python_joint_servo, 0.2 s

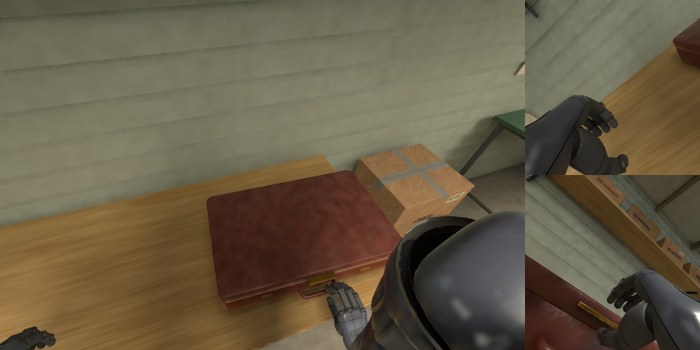R joints 66 -16 32 44 108 -107 -146, 228 -322 928, 91 -20 -36, 36 -8 93, 38, tips 15 21 124, 21 73 126, 4 74 125, -13 74 122, -27 75 110. L joints 80 -15 -26 122 41 -85 -63, 362 304 1082, 26 -5 -97, -94 20 -26, 42, tips 15 -18 124, 21 -75 125, 4 -76 125, -12 -76 121, -27 -78 109. Torso joints 806. Base. Head -27 46. Camera 103 -37 1669, 62 -32 -72, -46 -89 0
right.servo_j([1.145, -0.271, 0.554, 0.775, 1.888, -1.864, -2.554])
right.gripper.move(0.038)
right.move_thumb(0.015, 0.021, 0.124)
right.move_index(0.021, 0.073, 0.126)
right.move_middle(0.004, 0.074, 0.125)
right.move_ring(-0.013, 0.074, 0.122)
right.move_little(-0.027, 0.075, 0.110)
left.servo_j([1.404, -0.270, -0.455, 2.124, 0.711, -1.489, -1.107])
left.gripper.move(0.042)
left.move_thumb(0.015, -0.018, 0.124)
left.move_index(0.021, -0.075, 0.125)
left.move_middle(0.004, -0.076, 0.125)
left.move_ring(-0.012, -0.076, 0.121)
left.move_little(-0.027, -0.078, 0.109)
torso.move(0.806)
base.move(0.000, 0.000, 0.000)
head.move(-0.479, 0.798)

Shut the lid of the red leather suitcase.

right.servo_j([1.164, -0.349, 0.550, 0.958, 1.891, -1.815, -2.442])
right.gripper.move(0.043)
right.move_thumb(0.015, 0.018, 0.124)
right.move_index(0.021, 0.075, 0.126)
right.move_middle(0.004, 0.076, 0.125)
right.move_ring(-0.013, 0.077, 0.122)
right.move_little(-0.027, 0.078, 0.110)
left.move_index(0.021, -0.074, 0.125)
left.move_little(-0.028, -0.078, 0.109)
